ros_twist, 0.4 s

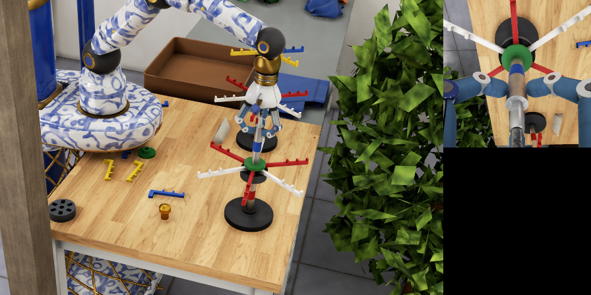R 577 -167 281, 0 -1 -100, -86 51 0, 23, tips 0 -19 133, 17 9 133, -17 10 133. Base. Camera 794 -1543 1132, -19 82 -55, 96 27 7

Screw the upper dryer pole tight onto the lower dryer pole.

twist: {linear: {x: -0.002, y: -0.002, z: -0.001}, angular: {x: 0.00, y: 0.00, z: -0.82}}
gripper: {position: 0.004}
thumb: {thumb_x: 0.000, thumb_y: 0.001, thumb_z: -0.002}
index: {index_x: -0.007, index_y: -0.003, index_z: -0.003}
middle: {middle_x: 0.007, middle_y: -0.003, middle_z: 0.000}
cmd_vel: {linear: {x: 0.000, y: 0.000}, angular: {z: 0.000}}
